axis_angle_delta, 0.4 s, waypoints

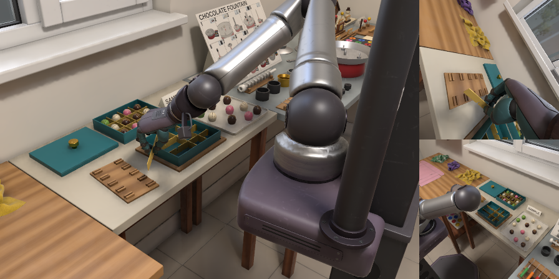R 461 1 841, 21 -19 -96, 90 43 11, 0, tips 15 42 123, 23 52 125, 6 53 124, -10 43 56, -22 42 51. Camera -114 718 1430, 42 -74 -52, -86 -50 2

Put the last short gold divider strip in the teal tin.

position: 1.1 -5.9 -0.7; rotation: 0.01 0.00 1.00 28.5; thumb: 0.7 3.7 -2.3; index: -0.5 -2.1 -1.2; middle: -0.1 -1.8 -1.1; ring: 0.0 0.0 0.0; little: 0.0 0.0 0.1
